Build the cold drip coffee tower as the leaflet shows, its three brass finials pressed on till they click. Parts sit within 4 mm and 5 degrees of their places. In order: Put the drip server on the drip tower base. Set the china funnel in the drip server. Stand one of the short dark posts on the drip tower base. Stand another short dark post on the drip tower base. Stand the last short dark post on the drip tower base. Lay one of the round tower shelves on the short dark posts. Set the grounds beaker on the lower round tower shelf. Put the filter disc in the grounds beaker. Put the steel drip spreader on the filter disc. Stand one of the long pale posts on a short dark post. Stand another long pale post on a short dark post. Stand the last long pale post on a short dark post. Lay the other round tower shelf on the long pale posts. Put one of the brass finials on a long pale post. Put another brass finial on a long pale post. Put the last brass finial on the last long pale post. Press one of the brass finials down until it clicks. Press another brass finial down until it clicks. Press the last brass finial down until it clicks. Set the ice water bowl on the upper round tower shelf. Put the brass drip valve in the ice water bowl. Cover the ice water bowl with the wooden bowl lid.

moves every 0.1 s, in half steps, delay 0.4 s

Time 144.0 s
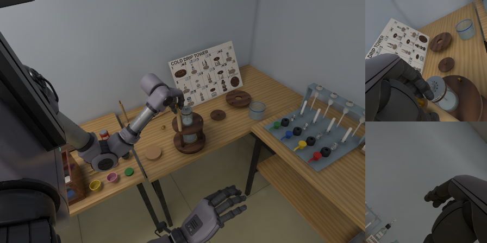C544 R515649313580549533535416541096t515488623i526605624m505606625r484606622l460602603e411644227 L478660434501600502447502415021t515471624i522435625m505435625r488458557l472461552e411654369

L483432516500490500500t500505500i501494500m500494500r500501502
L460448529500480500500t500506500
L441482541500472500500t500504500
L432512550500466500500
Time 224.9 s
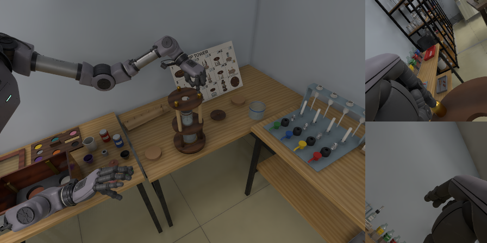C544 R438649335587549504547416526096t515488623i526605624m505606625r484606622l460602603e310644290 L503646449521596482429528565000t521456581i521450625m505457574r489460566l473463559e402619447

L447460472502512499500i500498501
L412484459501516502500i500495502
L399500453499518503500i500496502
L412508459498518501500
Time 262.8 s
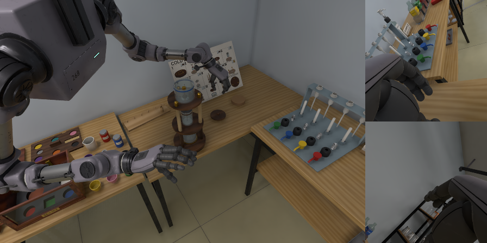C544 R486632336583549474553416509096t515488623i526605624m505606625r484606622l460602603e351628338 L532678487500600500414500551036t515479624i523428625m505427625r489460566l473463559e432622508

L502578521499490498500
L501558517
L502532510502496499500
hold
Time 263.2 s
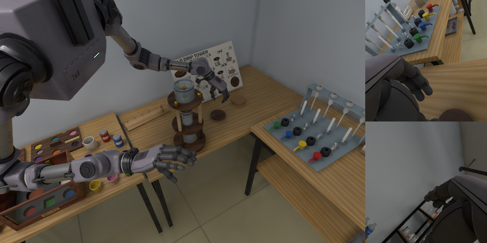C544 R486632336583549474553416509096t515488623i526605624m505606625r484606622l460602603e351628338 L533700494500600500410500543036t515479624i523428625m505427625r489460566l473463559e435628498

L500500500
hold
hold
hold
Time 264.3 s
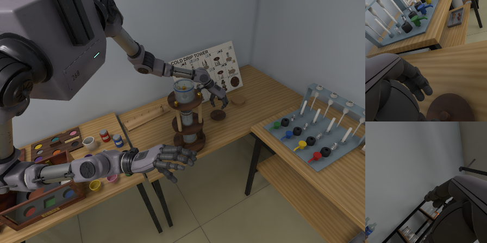C544 R486632336583549474553416509096t515488623i526605624m505606625r484606622l460602603e351628338 L533713497500600500408500538036t515479624i523428625m505427625r489460566l473463559e440630493

L500534500499500503500t500496501i500504501m500505500
L502548499t500495500i500505500m500505500
L502550499t500497499i500502499m500501499
L500542500t501490498i500505499m500505499r500500499l500499499
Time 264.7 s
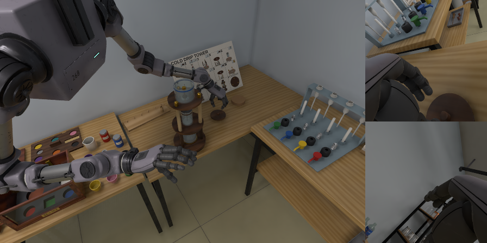C544 R486632336583549474553416509096t515488623i526605624m505606625r484606622l460602603e351628338 L533713497500600500408500538036t515479624i523428625m505428625r489460566l473463559e440630493

L498534501t500501500i500500501m500500501r500499500l500500501
L500522500t501495499i500503500m500503500r500500499l500500499
Lt500502501i500501500m500499500r500500501l500500501
Li500501500
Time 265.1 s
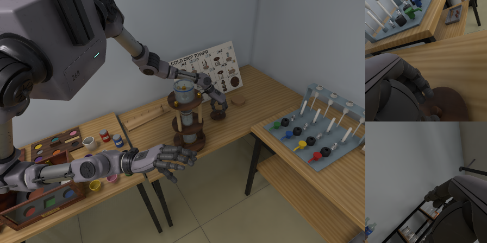C544 R486632336583549474553416509096t515488623i526605624m505606625r484606622l460602603e351628338 L533723497499600499408500538026t515473624i522432625m505433625r489460566l473463559e447629488

Li500499500m500499500
Lt500498500i500503500m500504500
Lt500495500i499505500
Lm500505500
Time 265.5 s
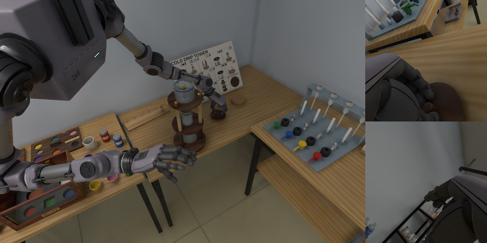C544 R486632336583549474553416509096t515488623i526605624m505606625r484606622l460602603e351628338 L533726497499600500408500538021t515471624i522435625m505434625r489460566l473462559e452629486

Lt500496500i499506500m500505500
Lt500501500m500505500
Lt500497499i500502499m500501499r500500499
Lt501488496i500504498m500503498r500500497l500500498
Lt502480493i499507497m500505497
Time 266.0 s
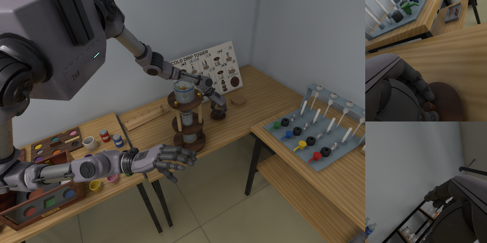C544 R486632336583549474553416509096t515488623i526605624m505606625r484606622l460602603e351628338 L533726497499600500408499538015t515468624i522439626m505438625r489460567l473462560e452629486

Lt502480493i499509497m500507497r500500497l500500497
Li499510496m500509496r500500497
Li499511496r500500497l500500498
Lr500500497l500500498
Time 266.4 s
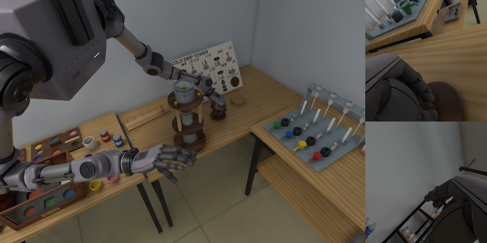C544 R486632336583549474553416509096t515488623i526605624m505606625r484606622l460602603e351628338 L533727497499600500408499538009t515465624i521442625m505441624r489460565l473462559e452629486

Lr500500497l500500498
L500490500
L500472500r500499498l500499498
L500468500
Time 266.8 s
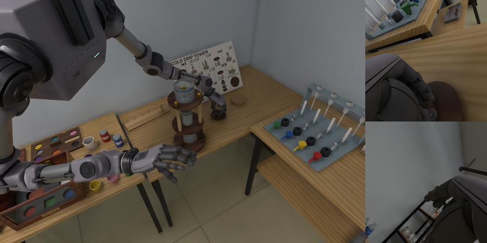C544 R486632336583549474553416509096t515488623i526605624m505606625r484606622l460602603e351628338 L533727497499600500408500538007t515464624i521442625m505441624r489460561l473462556e452629486

L498482501
Lr500499498l500499498
hold
hold
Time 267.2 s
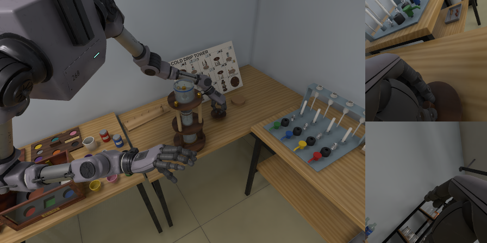C544 R486632336583549474553416509096t515488623i526605624m505606625r484606622l460602603e351628338 L533723497499600500408499538007t515464624i521442625m505442624r488459558l473462553e449629487

B496497500
B487489500
L497502499 B478481500
B474479500
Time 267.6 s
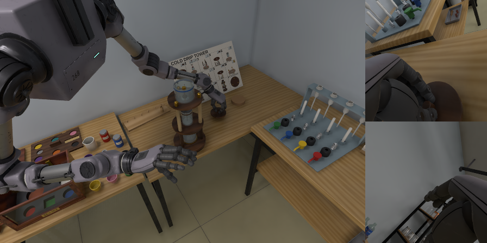C544 R486632336583549474553416509096t515488623i526605624m505606625r484606622l460602603e351628338 L533722497499600500408499538007t515464624i521442625m505442624r488458556l472461551e446630488

B480484501
B491493501
hold
hold
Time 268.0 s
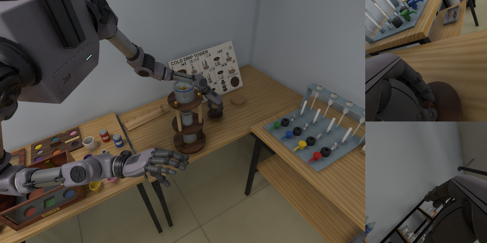C544 R478632332583550474553416509096t515488623i526605624m505606625r484606622l460602603e345628335 L525722493499600500408499538007t515464624i521442625m505442624r488458556l472461551e441630485

hold
hold
hold
hold
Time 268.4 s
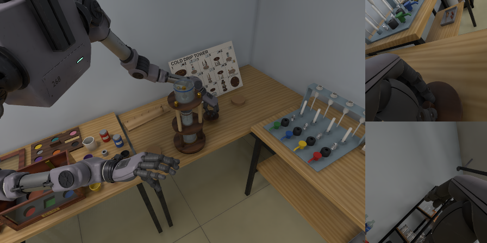C544 R474632330583549474553416509096t515488623i526605624m505606625r484606622l460602603e339628331 L521721491500600500407500538007t515464624i521442625m505442624r488458556l472461551e434630482

hold
L500466494500510500500
L497432488500522500500
L494410485500530500500
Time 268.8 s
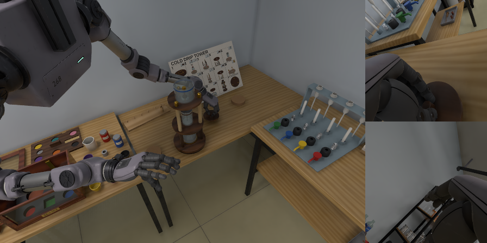C544 R474632330583549474553416509096t515488623i526605624m505606625r484606622l460602603e340628332 L521722491499600500407499538007t515464624i521442625m505442624r488458556l472461551e435630483

L494400481500534500500
L495396478498534501500
L493394479498534501500
L494396481498536501500
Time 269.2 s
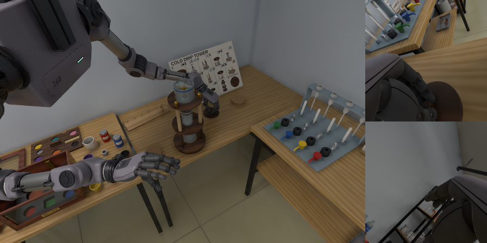C544 R474632330583549474553416509096t515488623i526605624m505606625r484606622l460602603e340628332 L521712490499600500412500547007t515464624i521442625m505442624r488458556l472461551e431629486

L493394479499536503500
L493396479499534503500
L493396477498534501500
L491396478498534501500
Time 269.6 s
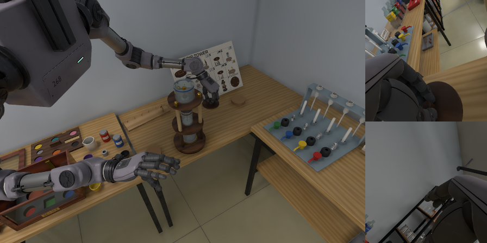C544 R474632330583549474553416509096t515488623i526605624m505606625r484606622l460602603e340628332 L520690485500600500426500568007t515464624i521442625m505442624r488458556l472461551e425624498

L491398478498532501500
L488398477498530501500
L486396476498530501500
L482396473501530502500
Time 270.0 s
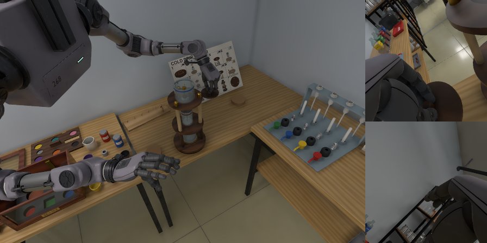C544 R474632330583549474553416509096t515488623i526605624m505606625r484606622l460602603e340628332 L518668480500600500446499584007t515464624i521442625m505442624r488458556l472461551e427614509

L478398468501530502500
L466410460498532501500
L455422454498534501500
L440440445499536503500
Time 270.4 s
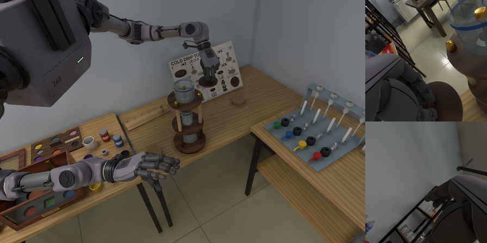C544 R474632330583549474553416509096t515488623i526605624m505606625r484606622l460602603e340628332 L515646475500600500466500594007t515464624i521442625m505442624r488458556l472461551e431602518

L431462438499536503500
L422482432498536501500
L424496436498534501500
L433500443498528501500
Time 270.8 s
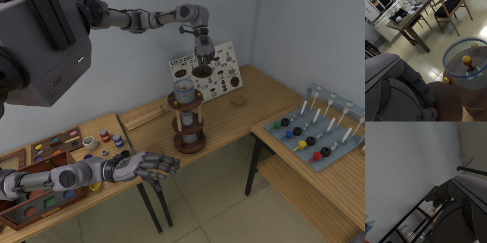C544 R474632330583549474553416509096t515488623i526605624m505606625r484606622l460602603e340628332 L507628466500600501489499599007t515464624i521442625m505442624r488458556l472461551e434591523

L453500459498520501500
L474500478
L491500493501504502500
hold
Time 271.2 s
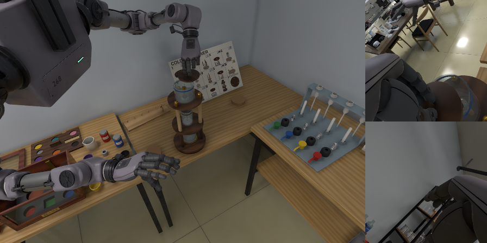C544 R474632330583549474553416509096t515488623i526605624m505606625r484606622l460602603e340628332 L492625452500600501515499599007t515464624i521442625m505442624r488458556l472461551e434592522

hold
hold
hold
L502514499
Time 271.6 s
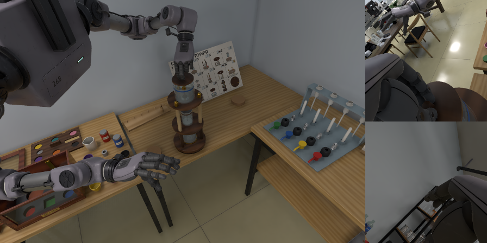C544 R474632330583549474553416509096t515488623i526605624m505606625r484606622l460602603e340628332 L487625448500600501522499598007t515464624i521442625m505442624r488458556l472461551e434597519

L502528499503500501500
L500530500
L500520500
L501510502
hold
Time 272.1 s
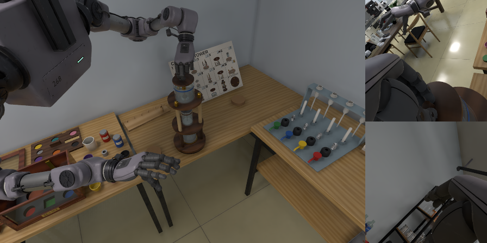C544 R474632330583549474553416509096t515488623i526605624m505606625r484606622l460602603e340628332 L487627448499600501522499598007t515464624i521442625m505442624r488458556l472461551e434599518

hold
hold
L500500500t501491497i500505498m500505498r500499500
Lt500501500i500501500m500501500r500500501
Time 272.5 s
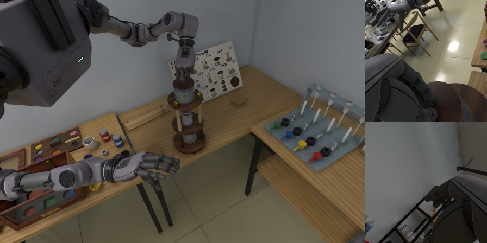C544 R474632330583549474553416509096t515488623i526605624m505606625r484606622l460602603e340628332 L487631448499600502521498598007t515464624i521442625m505442624r488458556l472461551e433605515

Li500499500m500499500r500501500
hold
Lt500500499i500499500m500499500r500500499
Li500499500m500499500
Lt500503500i500496500m500496500
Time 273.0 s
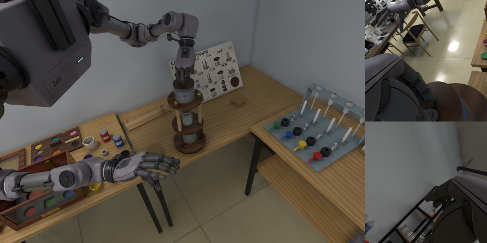C544 R474632330583549474553416509096t515488623i526605624m505606625r484606622l460602603e340628332 L487631448499600502522498598009t515466624i521442625m505441625r488458556l472461551e433605515

Lt500504501
Lt500503501r500500501l500500501
Li500498500r500501505l500501504
L503482503t500503500i500496500m500497500r500502508l500501504
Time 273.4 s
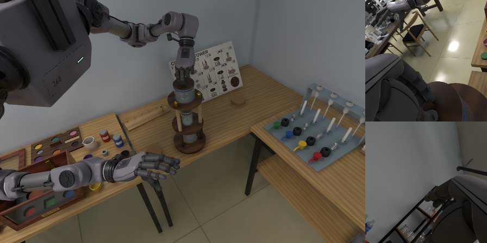C544 R474632330583549474553416509096t515488623i526605624m505606625r484606622l460602603e340628332 L487631448499600502522498598012t515467623i522440625m505439625r488458555l472461551e433605515

L506450510t500507500i501493500m500493500r500501507l500501505
L523442534t500510500i501491500m500490500r500500505l500501504
L543460567t500511500i501489500m500489500r500500503l500501503
L555480586t500511500i501489500m500489500l500500502
